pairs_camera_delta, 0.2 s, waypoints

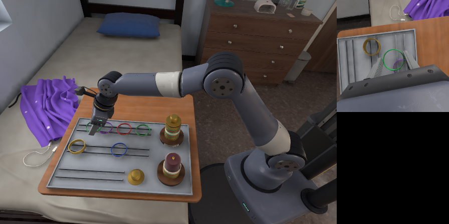R -293 52 713, -52 62 59, -16 -74 65, 59. Base. Camera 644, 7 -67 -74

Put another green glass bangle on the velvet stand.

position x=+41 y=+10 z=-19 rotation rx=+0.2 ry=-1.7 rz=-2.0 grip=-7 | base forward=+1 left=+1 turn_left=-0.1
